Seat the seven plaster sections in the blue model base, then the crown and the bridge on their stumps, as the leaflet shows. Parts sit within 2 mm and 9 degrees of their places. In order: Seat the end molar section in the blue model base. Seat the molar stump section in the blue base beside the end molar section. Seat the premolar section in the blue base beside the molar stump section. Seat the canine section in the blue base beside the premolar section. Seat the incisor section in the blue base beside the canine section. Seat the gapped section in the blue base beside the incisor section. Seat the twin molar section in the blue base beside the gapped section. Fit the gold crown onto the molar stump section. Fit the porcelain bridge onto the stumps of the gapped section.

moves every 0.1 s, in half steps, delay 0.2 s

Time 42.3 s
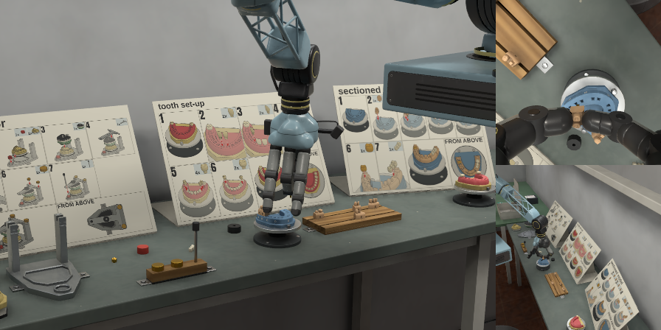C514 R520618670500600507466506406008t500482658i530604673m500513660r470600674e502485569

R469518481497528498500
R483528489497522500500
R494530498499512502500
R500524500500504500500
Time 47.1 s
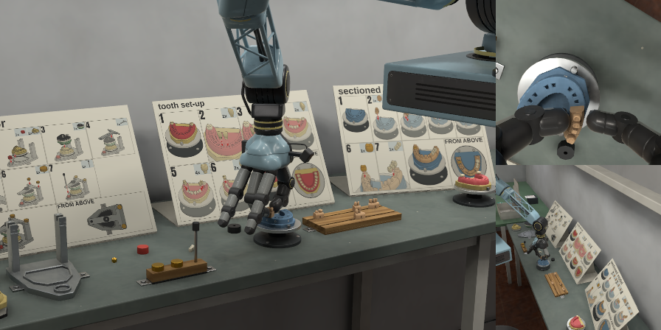C514 R510628665502600502443503418016t500479658i530618663m500518660r470624658e501489571

R523454519500472500500t500499500m500502500e505478504
R543472536497466500500t500498500i500504496m500503500r500502498e490494528
R557490553497464500500i500503497e479510555
R567504561497464500500i500503497e473524566
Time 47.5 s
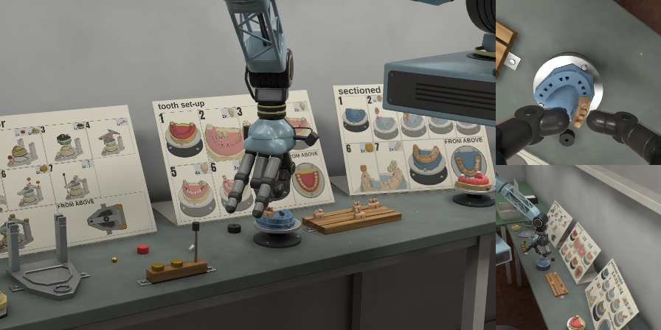C514 R513620667502600502454503411016t500479658i530621661m500519660r470623658e502485571

R570510560500464500500i500503497e475532567
R568514559500466500500i500503497e477540571
R568514559500466500500i500503497e479542575
R568514559499464502500i500503497e481544582
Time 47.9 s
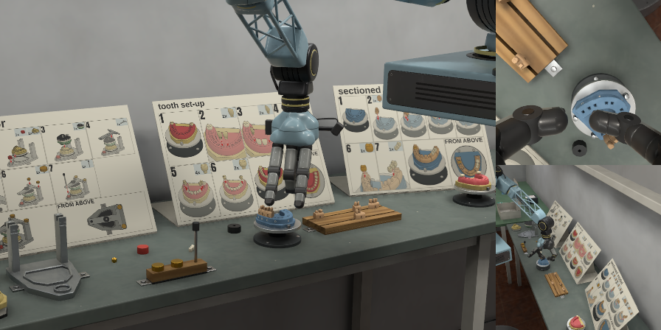C514 R526619679502600501480501402020t500477657i530619662m500521660r470623659e497489584

R568514559499464502500i500507494e482544580
R568514559500464500500e488550582
R567514561500464500500i500508493e491552582
R568516559500464500500i500503497e496550586
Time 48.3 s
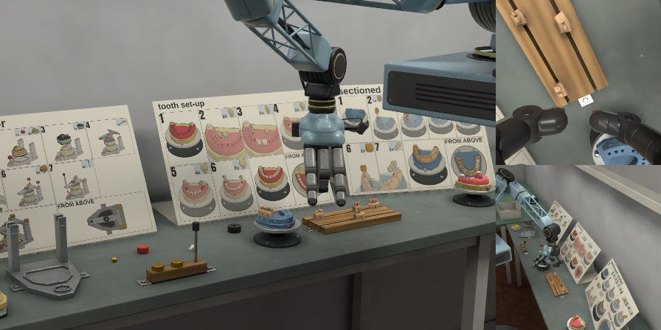C514 R543623693501600501510500400021t500477657i530620661m500521660r470623659e492501606

R566516558499464502500e498552586
R560518553499466502500
R550522543500470500500
R530530526502478501500
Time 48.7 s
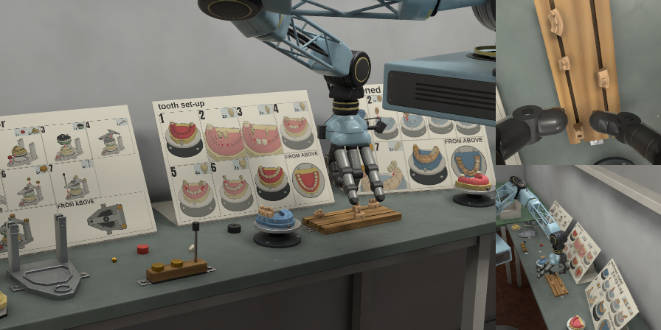C514 R556626704500600500534500406021t500477657i530624657m500521660r470623659e492509620

R511532509502486501500
R503522500500492500500
hold
hold
